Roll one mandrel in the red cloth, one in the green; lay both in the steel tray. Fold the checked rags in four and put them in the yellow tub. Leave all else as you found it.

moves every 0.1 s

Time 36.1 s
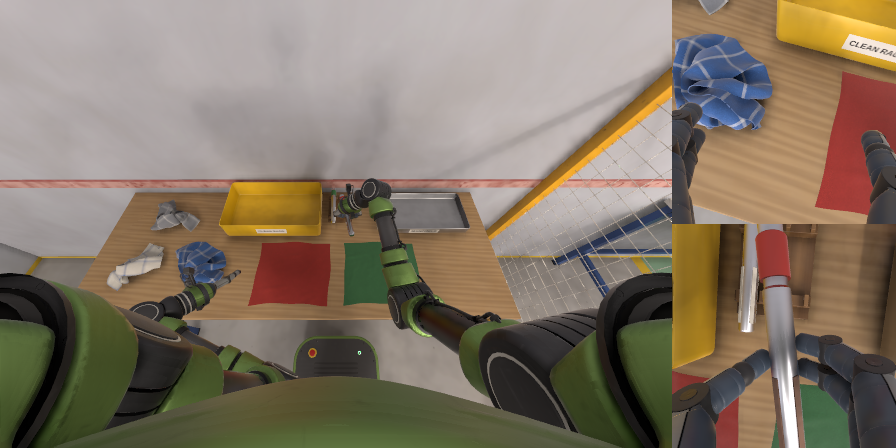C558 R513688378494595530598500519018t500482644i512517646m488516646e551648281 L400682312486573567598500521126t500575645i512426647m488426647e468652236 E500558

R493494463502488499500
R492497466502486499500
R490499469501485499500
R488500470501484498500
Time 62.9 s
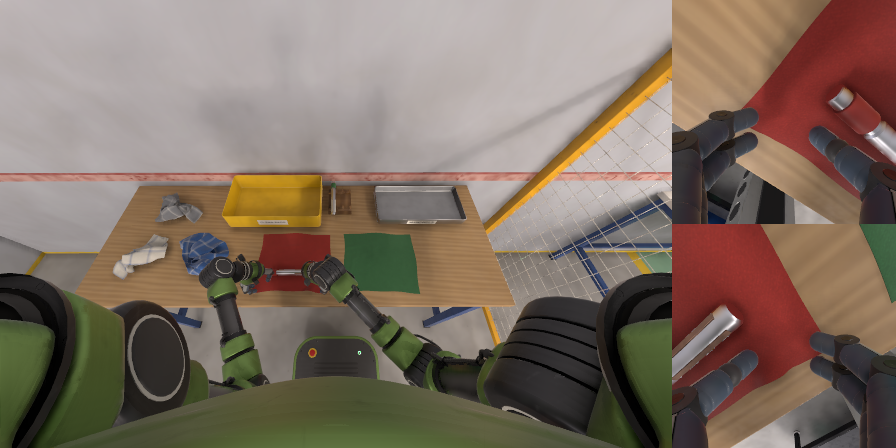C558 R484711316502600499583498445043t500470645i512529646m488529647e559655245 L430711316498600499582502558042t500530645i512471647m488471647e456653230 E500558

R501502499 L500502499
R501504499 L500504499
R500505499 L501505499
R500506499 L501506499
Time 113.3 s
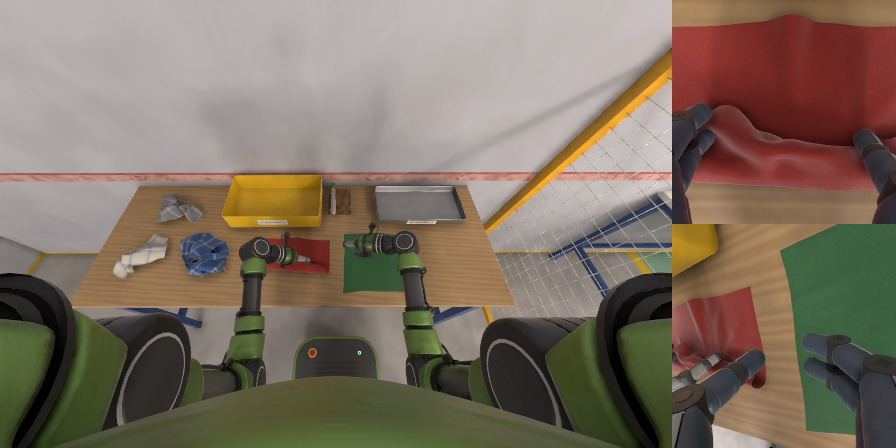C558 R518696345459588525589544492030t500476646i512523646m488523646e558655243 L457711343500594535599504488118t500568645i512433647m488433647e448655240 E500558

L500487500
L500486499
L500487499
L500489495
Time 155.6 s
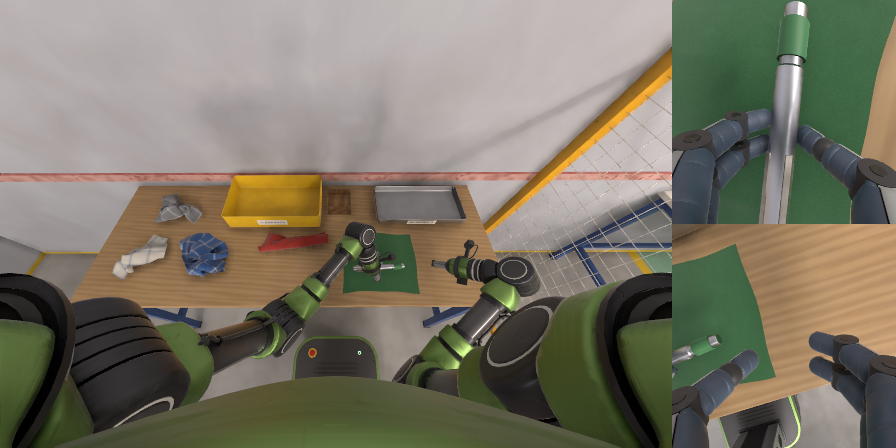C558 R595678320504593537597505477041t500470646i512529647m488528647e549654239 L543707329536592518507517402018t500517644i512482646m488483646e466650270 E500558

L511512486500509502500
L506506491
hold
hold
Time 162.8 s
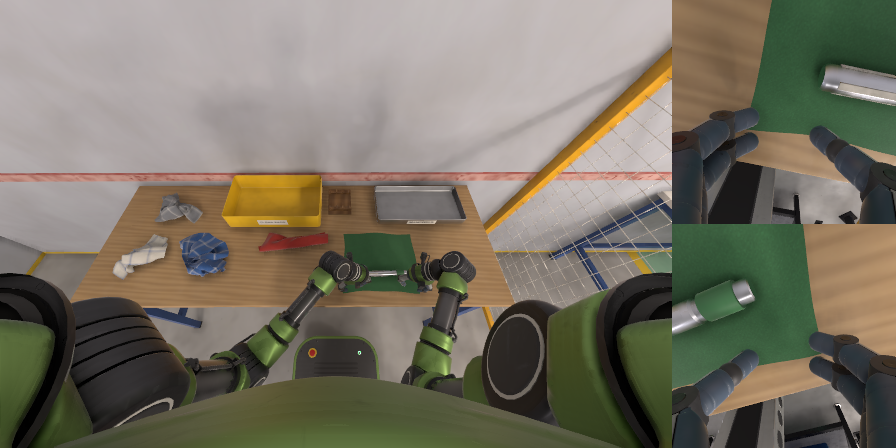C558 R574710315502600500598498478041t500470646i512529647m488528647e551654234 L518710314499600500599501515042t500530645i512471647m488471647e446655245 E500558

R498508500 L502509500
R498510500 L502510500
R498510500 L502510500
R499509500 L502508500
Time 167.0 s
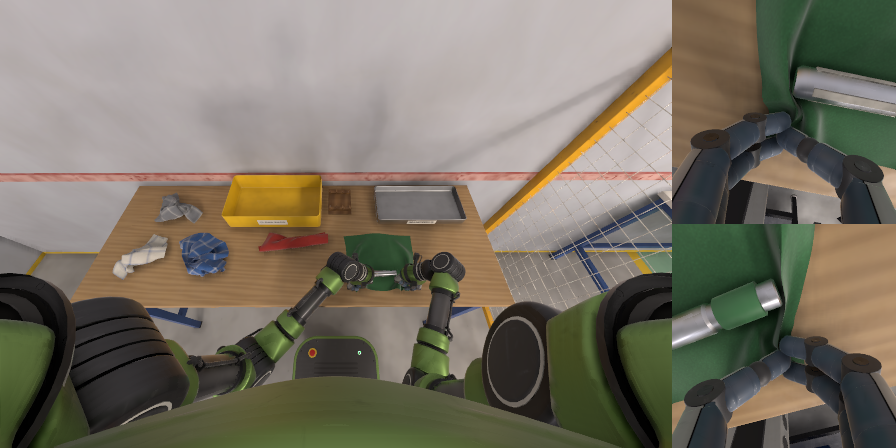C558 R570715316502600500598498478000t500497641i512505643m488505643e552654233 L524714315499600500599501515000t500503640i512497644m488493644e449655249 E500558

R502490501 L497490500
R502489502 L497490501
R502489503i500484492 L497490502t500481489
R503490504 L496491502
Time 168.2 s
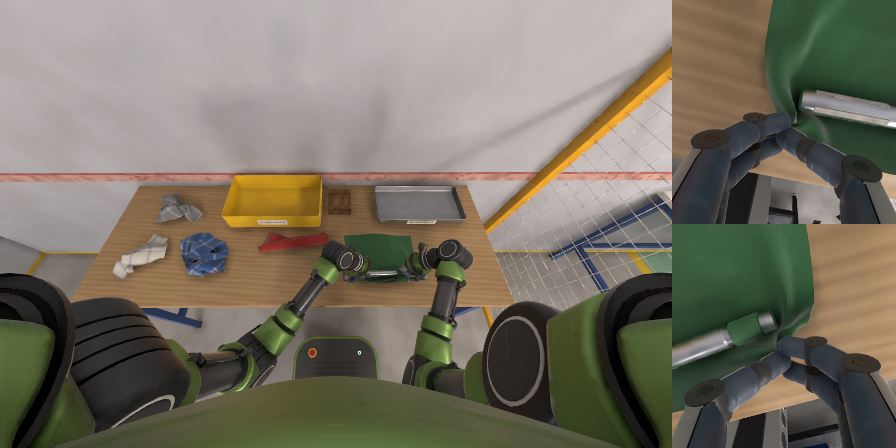C558 R573707323502600500598498478000t500497641i512505643m488505643e555655240 L520706321499600500599501515000t500502641i512496644m488493644e450655250 E500558

R502498510 L496498509
R502499510 L497499510
R502500511 L497500510
R502500511 L497501510
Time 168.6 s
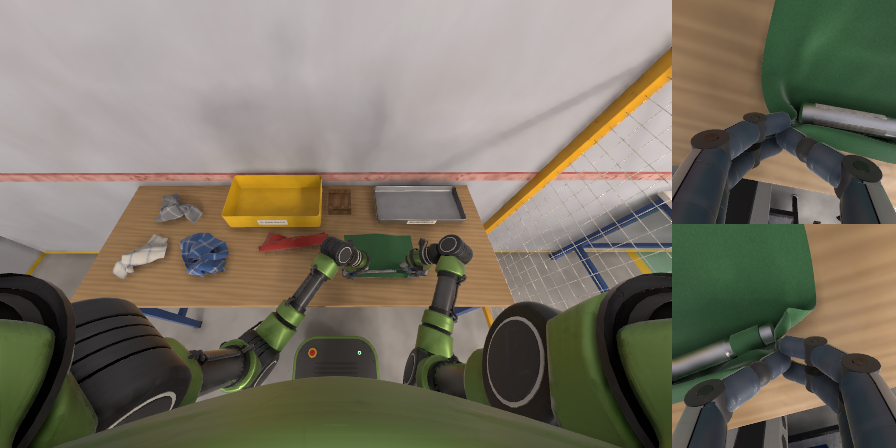C558 R574706326502600500598498478000t500497641i512505643m488505643e556655243 L519706324499600500599501515000t500502641i512496644m488493644e452655252 E500558

R501501511 L497501510
R501501510 L498501510
R501501510 L498502509
R501502509 L498503508
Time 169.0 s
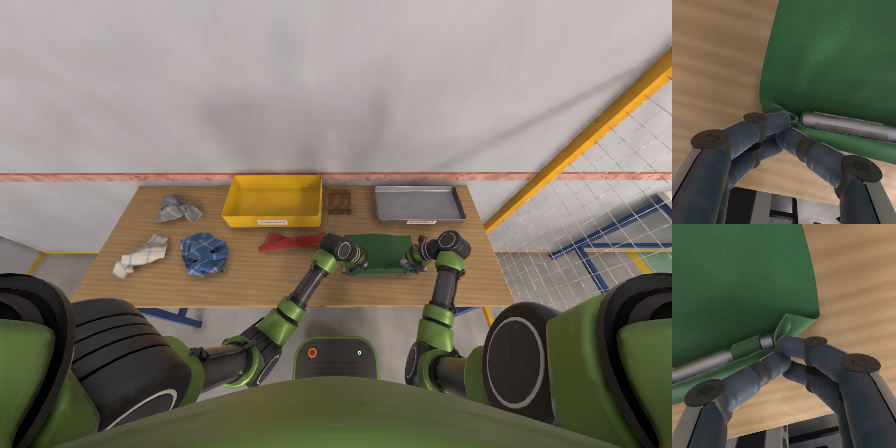C558 R574707330502600500598498478000t500497641i512505643m488505643e558655247 L519707328499600500599501515000t500502641i512496644m488493644e453654254 E500558

R501504508 L499504508
R500506508 L499505508m500518491
R500507507i500484492 L499507507
R500507506 L499508505i500517491
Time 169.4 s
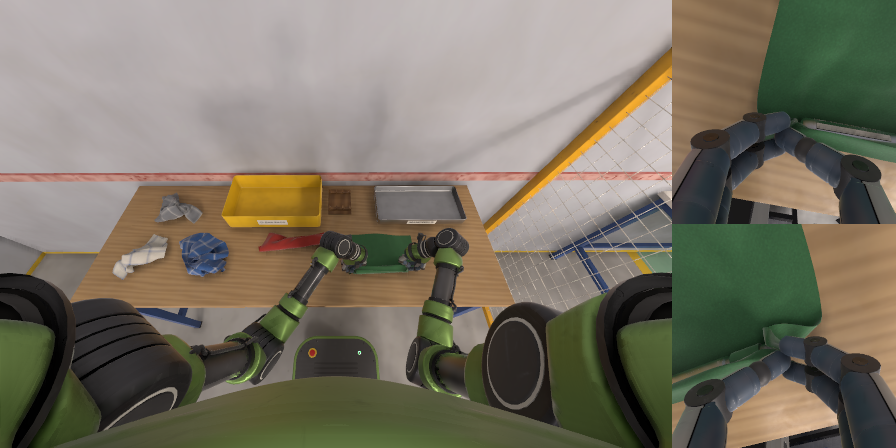C558 R575709334502600500598498478000t500497641i512505643m488505643e559655250 L518709331499600500599501515000t500501640i512496644m488496644e454654256 E500558

R500506504 L499506503
R500504503 L499505502
Lm500517491
Rt500519488
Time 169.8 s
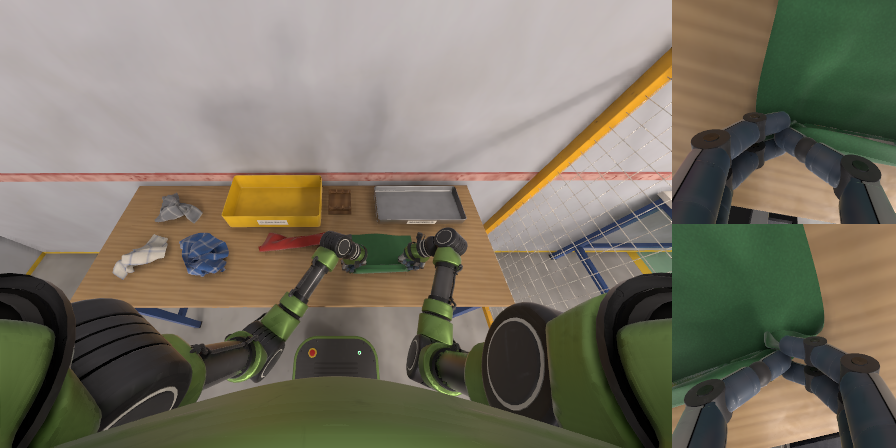C558 R575710335502600500598498478000t500497640i512505644m488504643e559655251 L518711332499600500599501515000t500501640i512496644m488497644e455654257 E500558

Lt500482489
R500501499
Lt500482489i500518490
hold
hold
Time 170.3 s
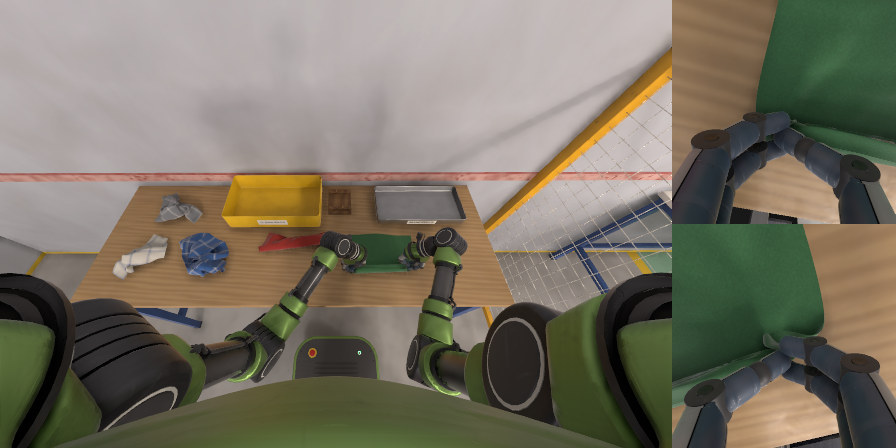C558 R575711335501600500598499478000t500497640i512505644m488504643e559655251 L518711332499600500599501515000t500501640i512496644m488499643e455654257 E500558

R500501500 L499500501
R500501502 L499500503
R499501504 L499500505
R499501505 L499500506
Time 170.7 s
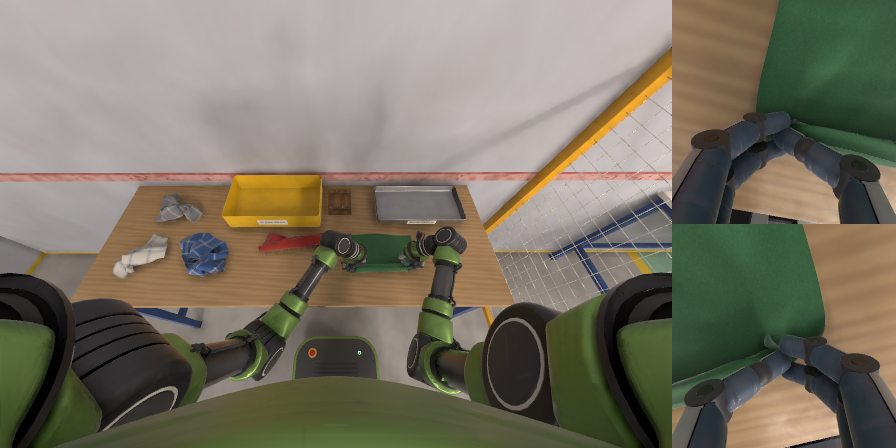C558 R575711336502600500598498478000t500497640i512505644m488504643e560655252 L518711334499600500599501515000t500501640i512496644m488499643e455654258 E500558

R499501506 L500500508
R499500507 L500500508
R499500507 L500500508
R500501507 L500500508t500482489
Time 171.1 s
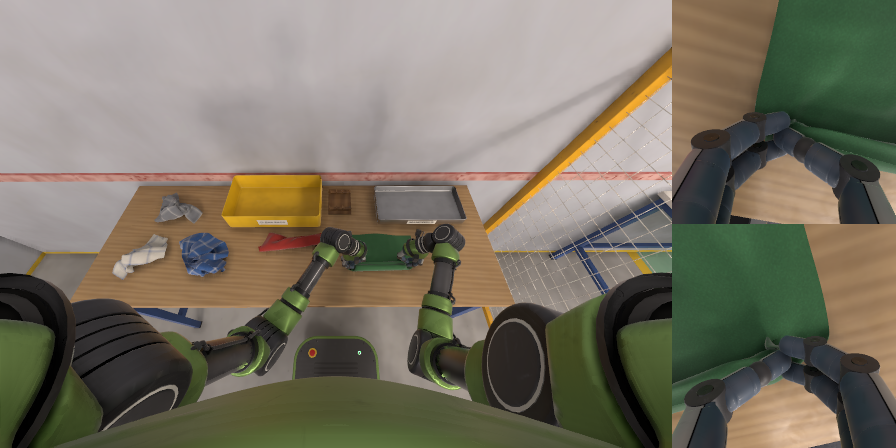C558 R574711339502600500598498478000t500497640i512505644m488504643e560655254 L518711337499600500599502515000t500500640i512496644m488499643e456653260 E500558

R500502507 L500501508
R500503507 L500503507
R499504506 L500505506
R499505505 L500505506
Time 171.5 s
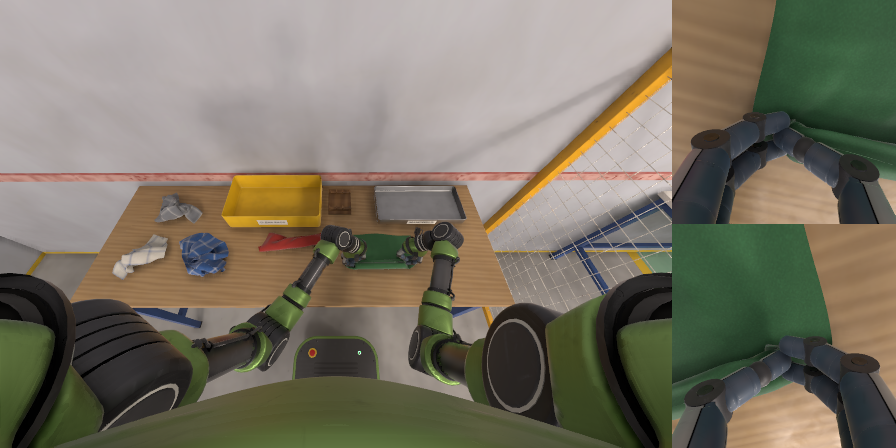C558 R575712341502600500598498478000t500497640i512505644m488504643e561654256 L519712339499600500599501515000t500500640i512496644m488499643e457653263 E500558

R499505503 L500505504
R499504502 L499504503
hold
L499501500
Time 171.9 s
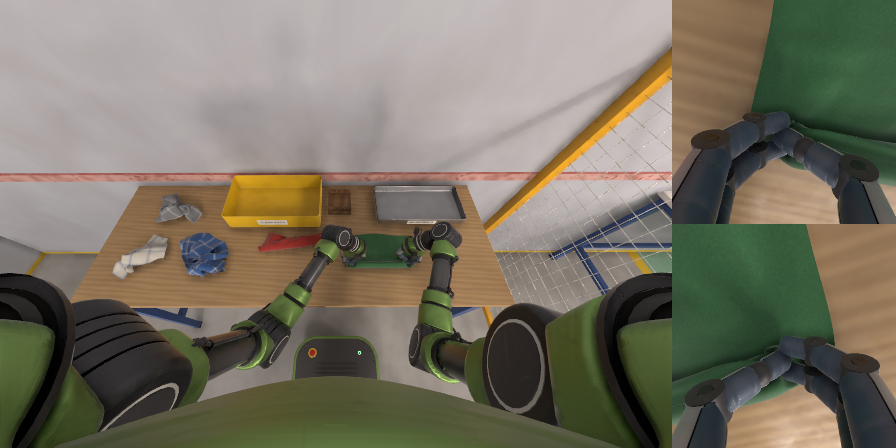C558 R574714342502600500598498478000t500497640i512505644m488504643e561654257 L519714341499600500599501515000t500500640i512496644m488499643e458652264 E500558

hold
hold
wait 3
Rt500515492i500487494m500489495 Lt500487492i500514492m500511493
Rt500502500i500499499m500500499 Lt500501500i500502498m500499499
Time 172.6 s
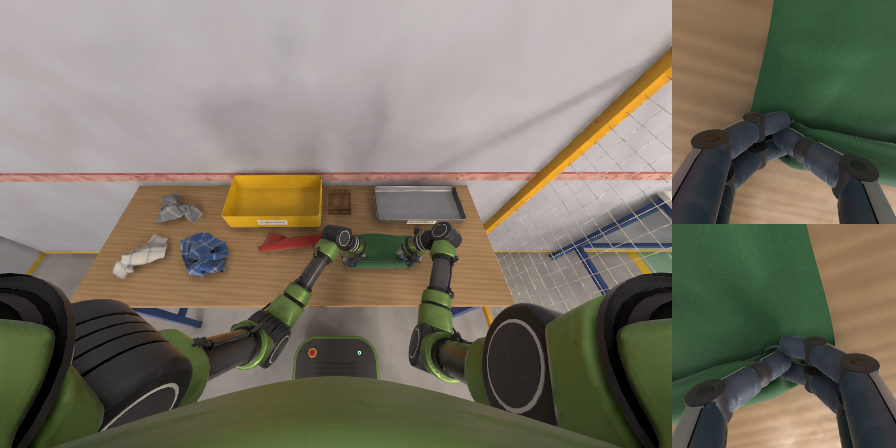C558 R574714342502600500598498478000t500497641i512505644m488504643e561654257 L519714341499600500599501515000t500500640i512496645m488498643e458652264 E500558

Rt500488504i500509502m500510503 Lt500514505i500490502m500488503
Rt500485505i500512502m500513503 Lt500518505i500487502m500486503
Rt500483505i500512502m500513503 Lm500486503
Rt500487503i500506501m500507501 Lt500510503m500490502
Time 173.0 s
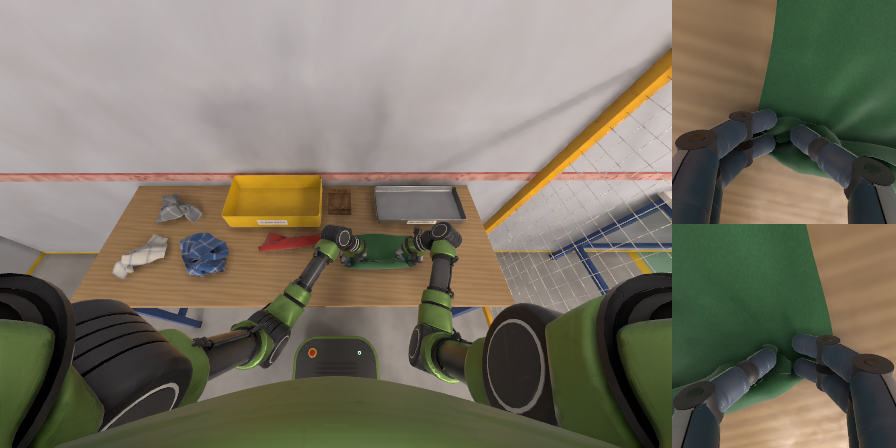C558 R575714342502600500598498478016t500483645i512517646m488516646e561654257 L519714341499600500599501515014t500515644i512484646m488484646e458652264 E500558

Rt500491502m500502501 Lt500507502m500496501
Rt500493501i500501500m500501500 Lt500506502m500499500
R501497500 L500499499m500501500
R501492500t500495500i500502500m500502500 L499497499t500505501i500499500m500500499
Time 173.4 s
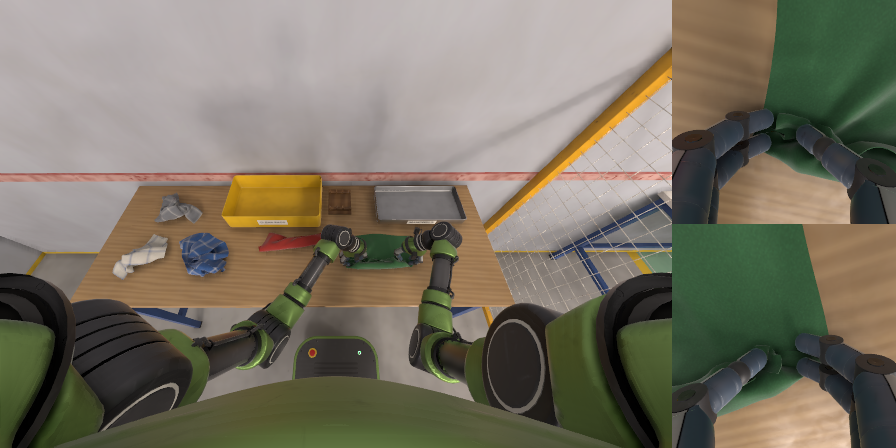C558 R575713342502600500598498478025t500476646i512518646m488518646e561654257 L519714341499600500599501515020t500519646i512483646m488482647e458652264 E500558

R502485500i500502500m500502500 L499494499
R503480500t500500499i500503500m500503500 L498491499t500504500i500498500m500499500
R502479500501500500500t500502499i500504500m500504500 L498488500t500500499i500499500
R501482500503499499500i500504500m500504500 L497487500i500498500m500498500
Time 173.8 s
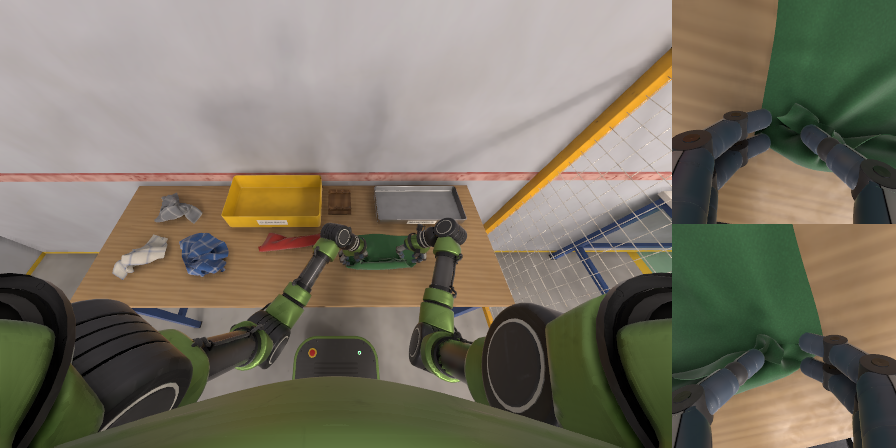C558 R576707343502600501598499478029t500475646i512521646m488521647e562654258 L518711341499600500599501515024t500522646i512481647m488482647e457653263 E500558

R499486498505498499500t500499500i500505500m500505500 L496487501i500499500
R497489497507497499500t500499500i500503500m500503500 L495487501t500499500i500499500
R495491496508496500500t500495500i500505500m500505500 L495488501
R493492496509496500500t500498500i500502500m500502500 L495489500501500498500
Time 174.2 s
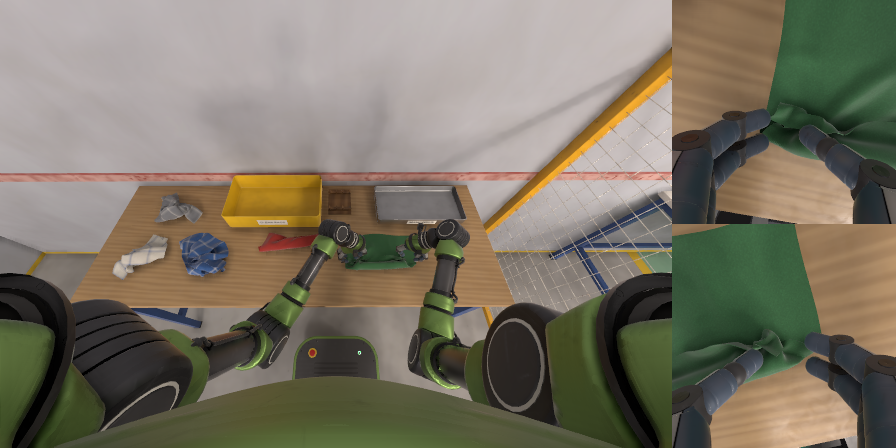C558 R575704342502600509598499482036t500473645i512526646m488526647e560654254 L517706341499600500599501515024t500521645i512480647m488480646e457653264 E500558

R491493495509496500500t500494500i500506500m500506500 L494489500502500497500
R490493494509496499500t500498500i500502500m500502500 L493490501503500496500
R488494493509496499500t500493500i500507500m500507500 L492490502504500495500
R488494494509496499500t500498500i500502500m500502500 L490491502504501494500
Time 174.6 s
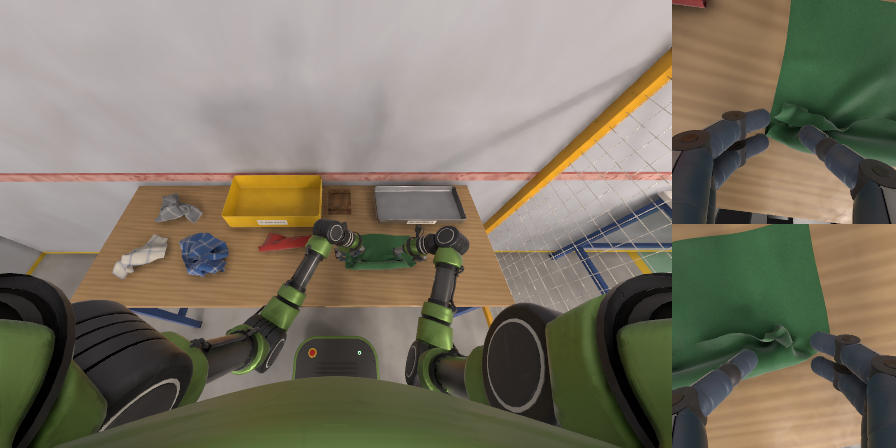C558 R572702341502598518599500486044t500469646i512530647m488530647e558655248 L515703342503600503599497515024t500521645i512480647m488480646e455653261 E500558

R487495494509496500500t500493500i500507500m500507500 L490491502504501494500
R487496493509496500500t500499500i500502500m500502500 L489491502504500494500
R487497493510496500500t500492500i500508500m500508500 L488491503504500495500
R486498493510496499500t500499500i500502500m500502500 L488491503504500495500
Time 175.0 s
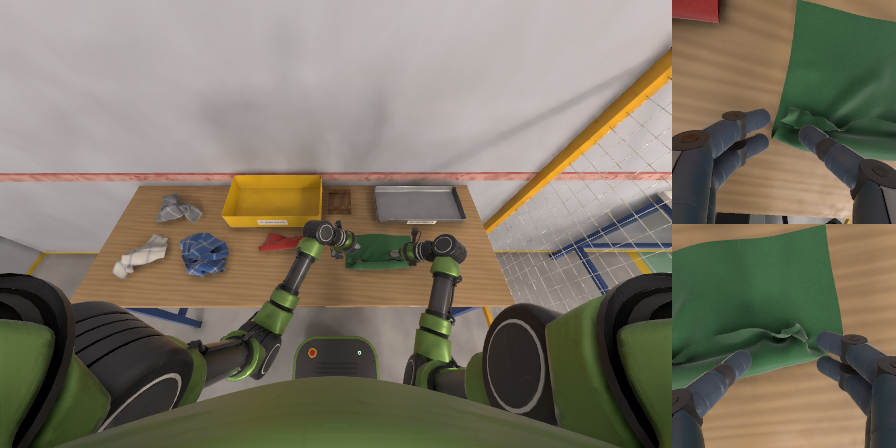C558 R567700339501595530600501491057t500462646i512536647m488536647e555655240 L511700343511599508598488514024t500521645i512480647m488480646e453654258 E500558

R486498493509496499500t500492500i500508500m500508500 L488492503504500495500
R487498494509496499500t500498500i500502500m500502500 L487493503503500494500
R488499494508496500500t500492500i500508500m500508500 L487493504503500494500
R489499495508497500500t500498500i500502500m500502500 L487493504504501494500
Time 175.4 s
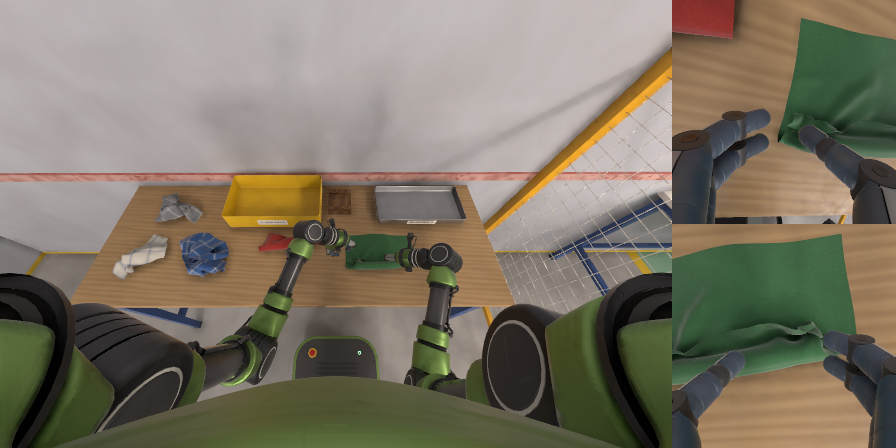C558 R563700338500592540600501496068t500457646i512542647m488542647e553654233 L507698345518598512597481513024t500521645i512480647m488480646e451654256 E500558

R489499495507498500500t500492500i500508500m500508500 L487494504504501495500
R489500495507498499500t500498500i500502500m500502500 L487495504504500495500
R489500495506498499500t500492500i500508500m500508500 L488496504503500495500
R489500495506499499500t500498500i500502500m500502500 L488497504503500495500
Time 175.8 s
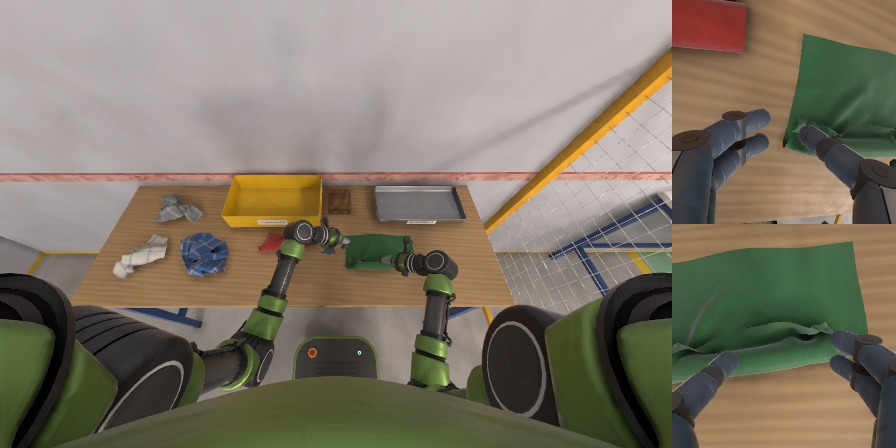C558 R559700337500588547600500499080t500451646i512548647m488548647e552653228 L503696347524596516596474511024t500521645i512480647m488480646e449655253 E500558

R489500496506499499500t500492500i500509500m500509500 L489498504503500495500
R489501496506499499500t500498500i500502500m500502500 L489498505503500495500
R489502496506499499500t500492500i500508500m500508500 L489498506503500495500
R489502495506499500500t500497500i500503500m500503500 L489498506503499495500
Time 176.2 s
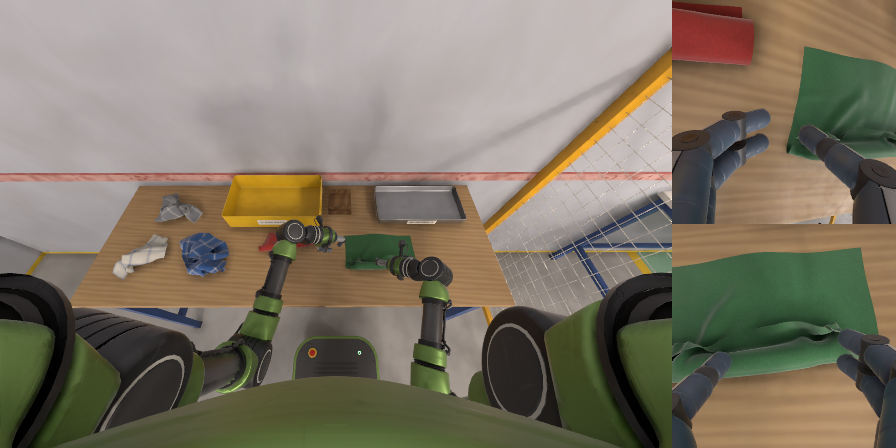C558 R555700336501585553600499500092t500445646i512554647m488554647e551652223 L499695349530593520594468510024t500521645i512480647m488480646e448655252 E500558

R488503495506498500500t500492500i500508500m500508500 L489498506503499495500
R488503496506498499500t500497500i500503500m500503500 L489498506503499495500
R489503496505499499500t500492500i500508500m500508500 L489498507503500495500
R489503496505499499500t500497499i500503499m500503499 L489499507503500495500
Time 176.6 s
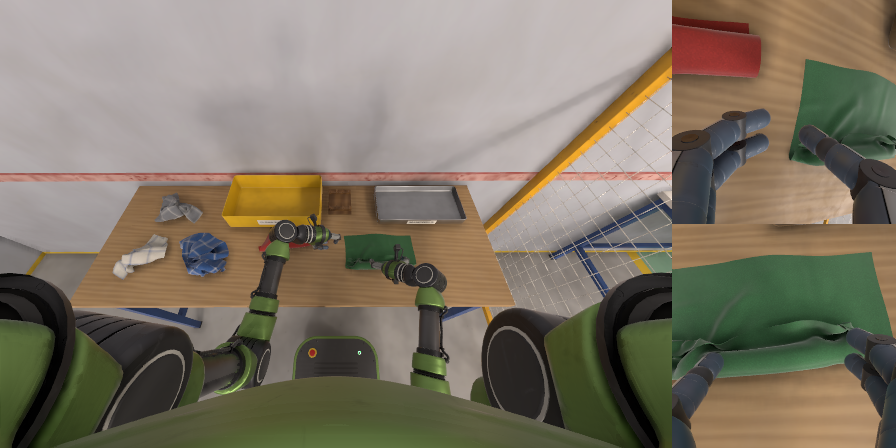C558 R551701335501581559600498501105t500438646i512560647m488560647e552650218 L496695352535591523592462510024t500521645i512480647m488480646e448655252 E500558

R489504496505499500500t500493499i500507499m500507499 L489499507503500495500
R490504496505499500500t500497500i500503500m500503500 L490499507502499495500
R491503497505499500500t500495500i500505500m500505500 L492499505502499496500
R493502497504499499500 L494499504
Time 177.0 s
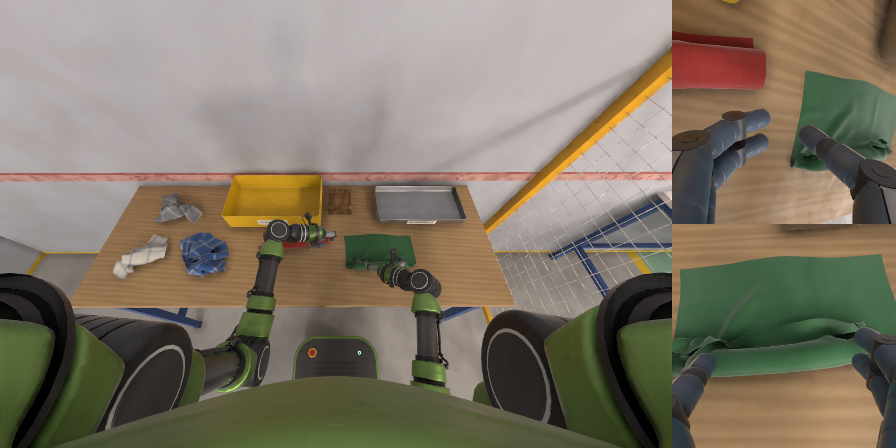C558 R548703334500578563600498502116t500433645i512566647m488566647e552649215 L493695354540588526590457510024t500521645i512480647m488480646e448655252 E500558

L496499502501500498500
hold
R500500499
L500500499
hold
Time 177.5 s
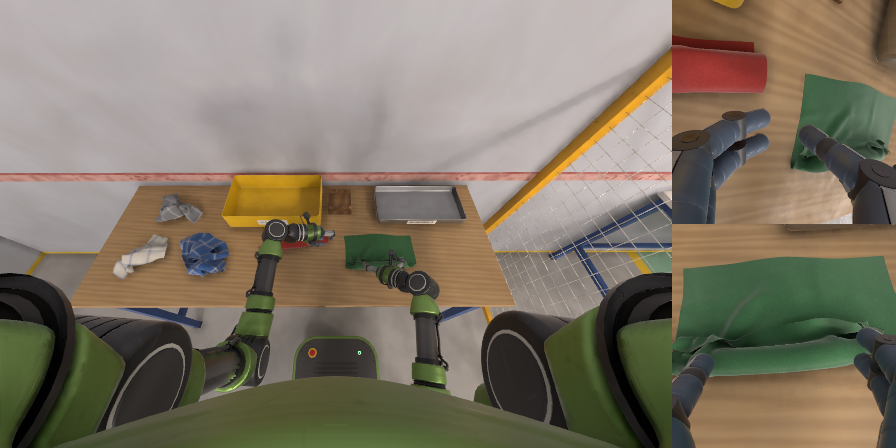C558 R547703334500577564600497503118t500432645i512567647m488567647e553649213 L492695355541587526589455509024t500521645i512480647m488480646e448655253 E500558

hold
hold
hold
L500500499
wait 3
R500502498500499500500
R500504497
R500507496500498499500
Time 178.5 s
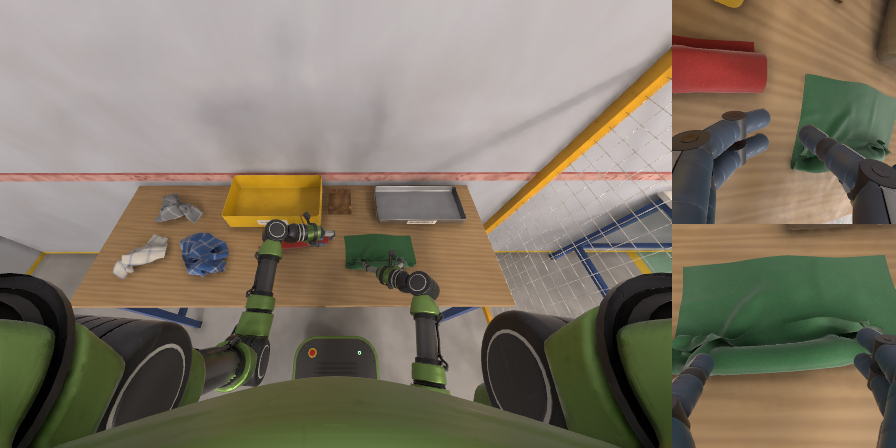C558 R547704333500577564600497503118t500432645i512567647m488567647e553649214 L492695355541587526589455509024t500521645i512480647m488480646e448655253 E500558

R500510495500497498500
R500512494501496497500
R500512494500496497500
R500510495500497498500
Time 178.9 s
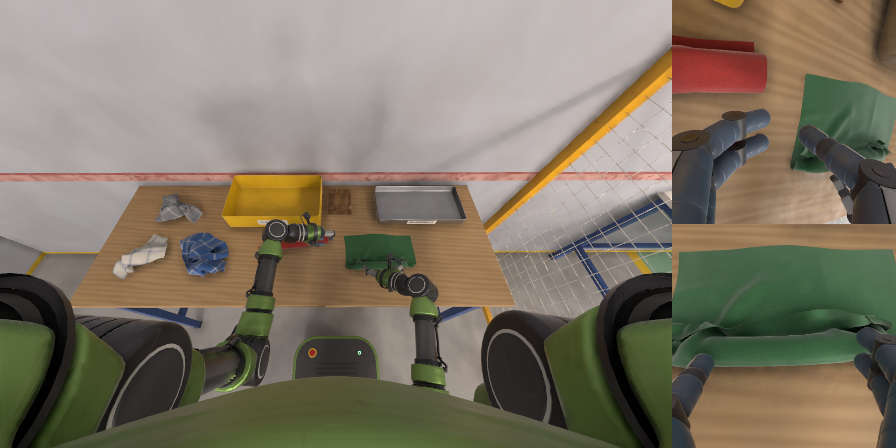C558 R547707332500577564600495507118t500432645i512567647m488567647e552649213 L492695355541587526589455509024t500521645i512480647m488480646e448655253 E500558

R500508496500498499500
R500507500
R500505504
R500502507
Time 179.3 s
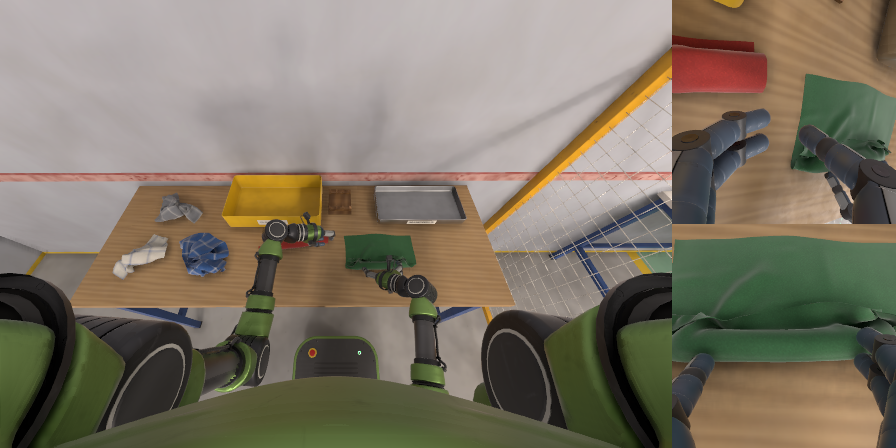C558 R547710332499577564599494509118t500432645i512567647m488567647e552649214 L492695355541587526589455509024t500521645i512480647m488480646e448655253 E500558

R500499508
R500498507
R500497507
R500497507
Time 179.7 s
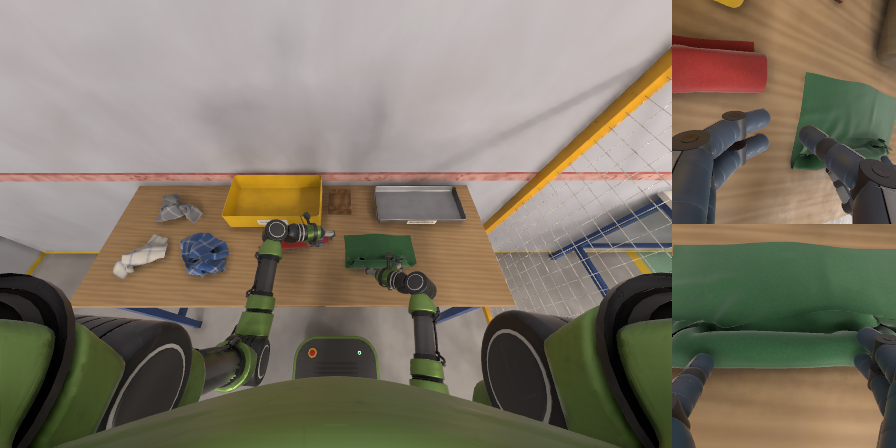C558 R547710335499577564599494509118t500432645i512567647m488567647e553650217 L492695355541587526589455509024t500521645i512480647m488480646e448655253 E500558

R500497508
R500498508
R500498508
R500498508
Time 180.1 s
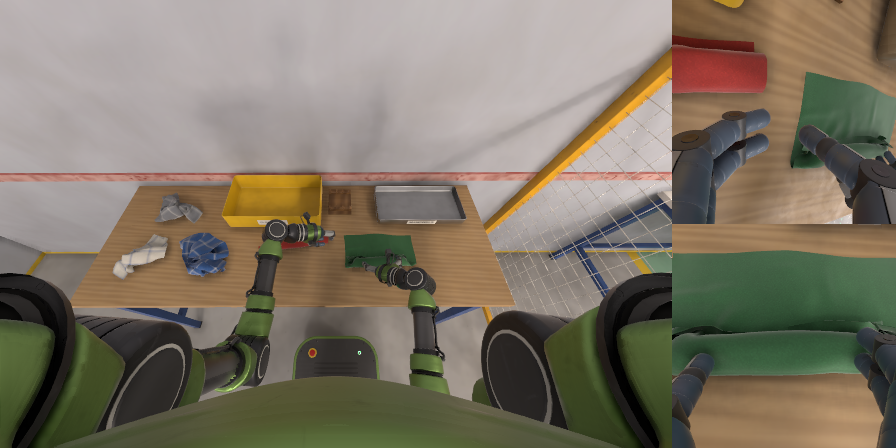C558 R547709338499577564599494509118t500432645i512567647m488567647e554651219 L492695355541587526589455509024t500521645i512480647m488480646e448655253 E500558

R500498508
R500498508
R500499508
R500500509
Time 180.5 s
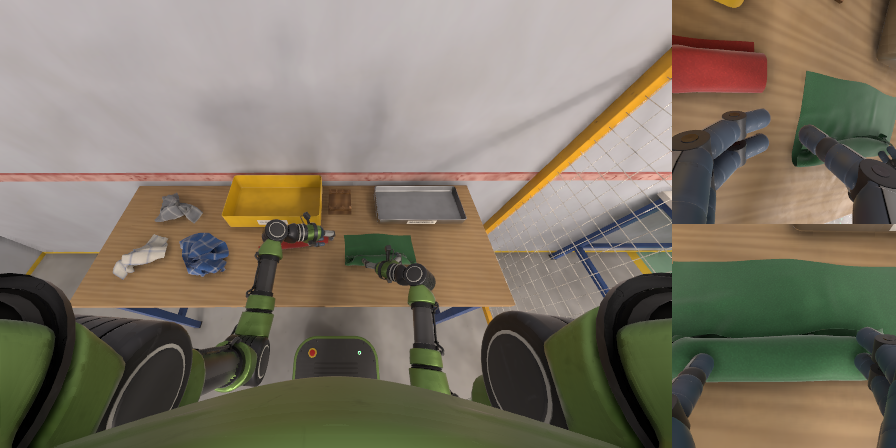C558 R547709341499577564599494509118t500431645i512567647m488567647e554652222 L492695355541587526589455509024t500521645i512480647m488480646e448655253 E500558

R500501508500500499500
R500501506
Rt500501501
hold
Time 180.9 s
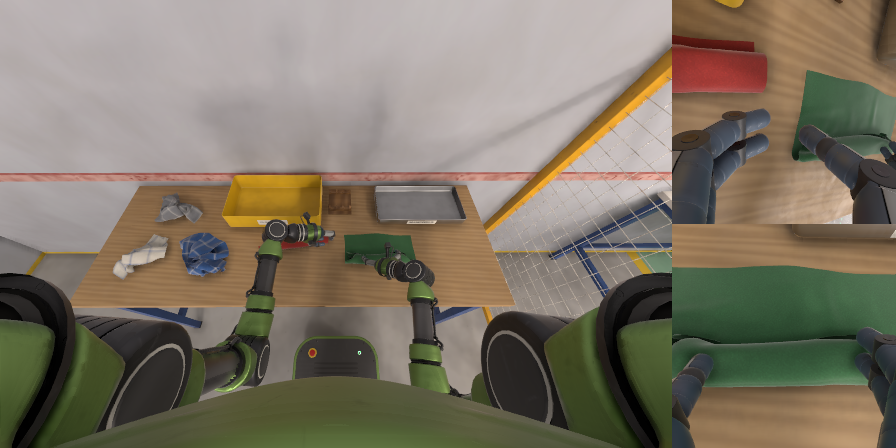C558 R547708343499577564599493509119t500431645i512567647m488567647e555652224 L492695355541587526589455509024t500521645i512480647m488480646e448655253 E500558

Rt500502501
hold
hold
Rt500503500
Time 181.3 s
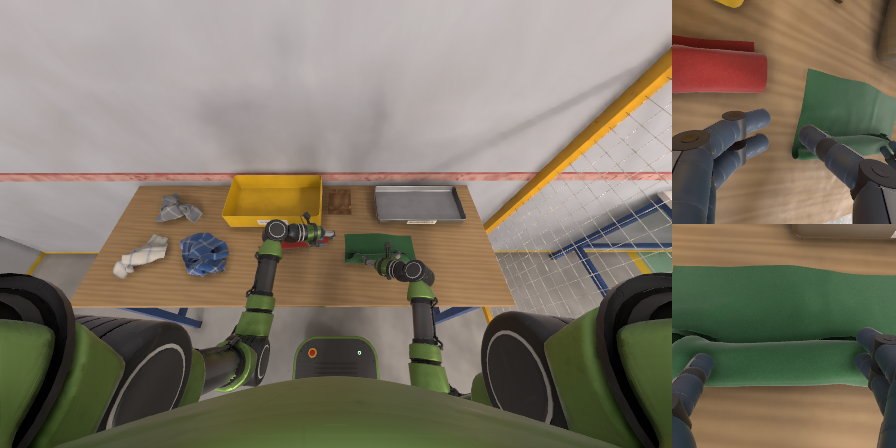C558 R547708343499577564599493509119t500431646i512567647m488567647e555652224 L492695355541587526589455509024t500521645i512480647m488480646e448655253 E500558

hold
hold
Rm500499500
hold
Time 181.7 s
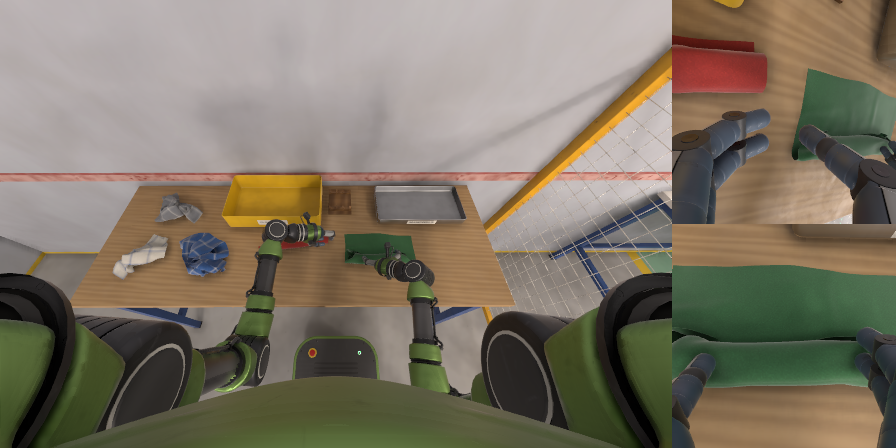C558 R547709343499577564599493509117t500433645i512567647m488567647e555652224 L492695355541587526589455509024t500521645i512480647m488480646e448655253 E500558

Rt500501501
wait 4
Rt500501500
Rt500501500m500499501
Rt500500501
Rt500500501
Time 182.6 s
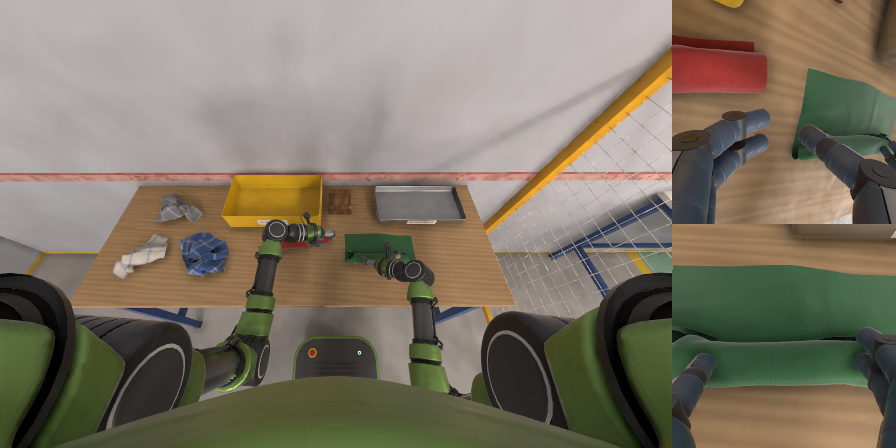C558 R547708343499577564599493509117t500432646i512567647m488567647e555652224 L492695355541587526589455509024t500521645i512480647m488480646e448655253 E500558

hold
Rt500500499
Rt500499500i500499500
Rt500503501i500496501m500497501
hold
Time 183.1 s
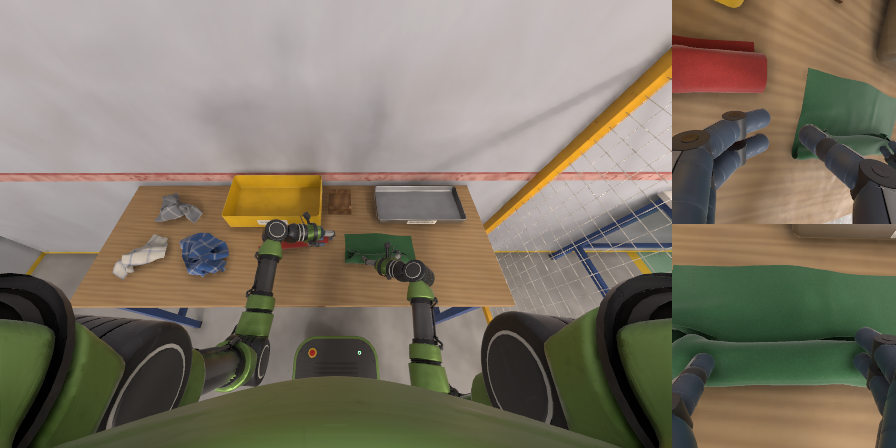C558 R547708343499577564599493509117t500432646i512565647m488566647e555652224 L492695355541587526589455509024t500521645i512480647m488480646e448655253 E500558

Rt500506501i500496501m500496501
Rt500506501i500496501m500495501
Rm500496501
Rt500502500m500497500
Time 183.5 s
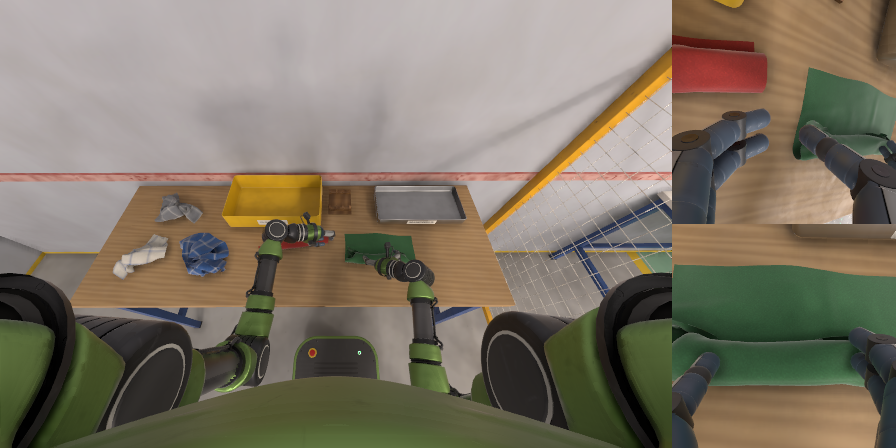C558 R547708343499577564599493509110t500436647i512561648m488564648e555652224 L492695355541587526589455509024t500521645i512480647m488480646e448655253 E500558

Rt500501500i500500499m500498500
Rt500499500i500501499m500499500
hold
Rt500499500m500499500
Ri500501500
hold
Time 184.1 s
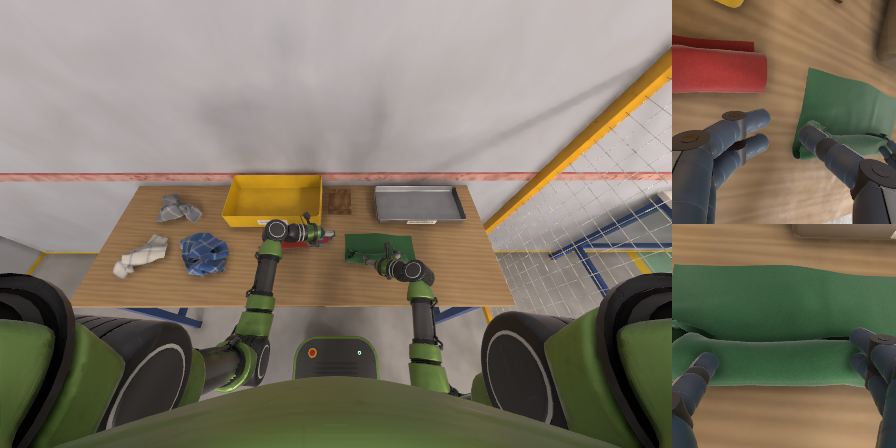C558 R547708343499577564599493509111t500435646i512562647m488564647e555652224 L492695355541587526589455509024t500521645i512480647m488480646e448655253 E500558

Rm500500499
hold
hold
Rt500499499
Ri500501500m500500501
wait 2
Rt500501500i500499499
Ri500499500
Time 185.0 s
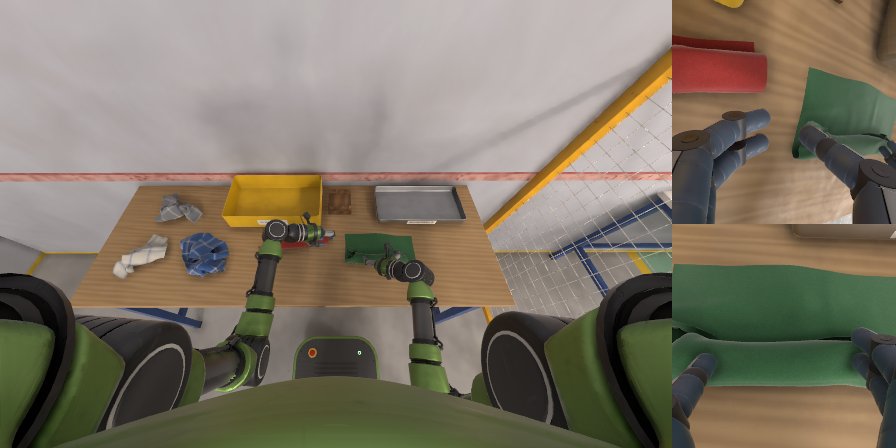C558 R547709343500577564599493509113t500434645i512563647m488565647e555652224 L492695355541587526589455509024t500521645i512480647m488480646e448655253 E500558

hold
Rm500499500
hold
R500499499
R500495499
R500492498m500499500
R500492496
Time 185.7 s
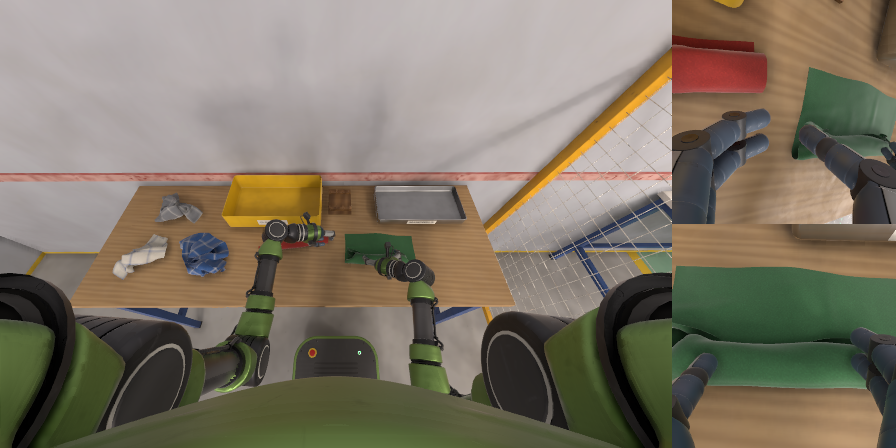C558 R547707343500577564599493509112t500434645i512562647m488564647e555652224 L492695355541587526589455509024t500521645i512480647m488480646e448655252 E500558

R500494490t500497500i500505500m500503500
R500498482
R500501480t500498500
R500505484
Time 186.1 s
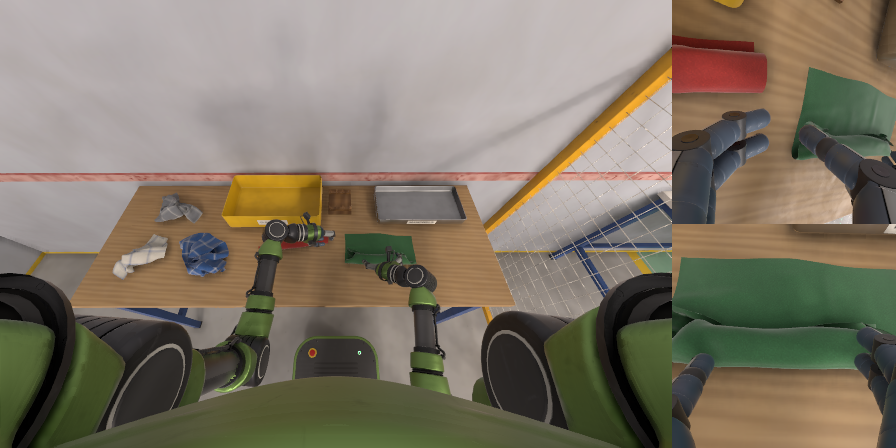C558 R547706338500577564599493509118t500432645i512567647m488567647e554651219 L492695355541587526589455509024t500521645i512480647m488480646e448655252 E500558

R500508491
R500510496
R500510500
R500508504
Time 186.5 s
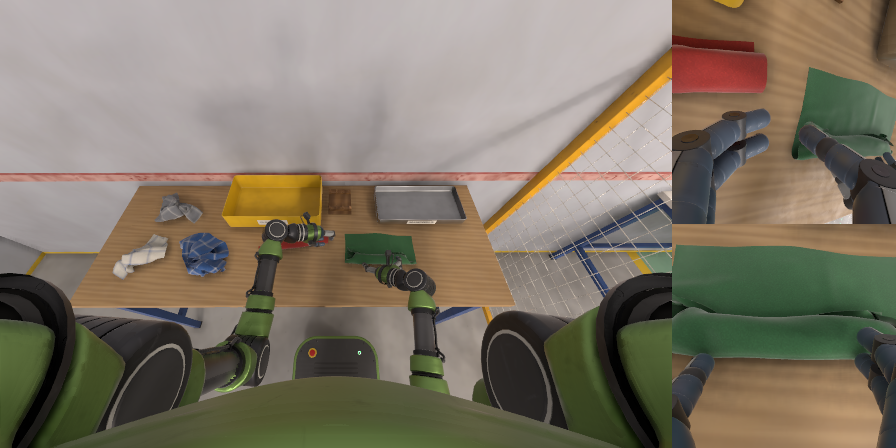C558 R548710337500577564599493509119t500432645i512567647m488567647e554651218 L492695355541587526589455509024t500521645i512480647m488480646e448655253 E500558

R500504507
R500501507
R500498507
R500497508m500499500
